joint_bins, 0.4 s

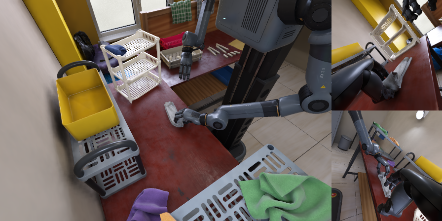R joints -60 64 -22 123 -22 13 33, 186 -224 132, 16 20 -97, 63 74 25, 52, tips 17 13 124, 27 81 125, 6 81 125, -16 81 121. L joints -13 25 -53 88 -3 10 7, 347 -19 28, 33 -42 -84, -52 67 -54, 27, tips 17 -24 124, 25 -68 125, 6 -66 125, -14 -68 121. Torso joints 801. Base. Camera 666 444 743, -29 -59 -75, -88 47 -3

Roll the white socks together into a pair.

128 128 128 128 128 128 128 138 128 128 128 128 128 128 128 128 128 128 128 128 129 127 127 127 128 124 128 34 128 123 127 127 133 128 128 134 128 129 134 128 128 128 128 128
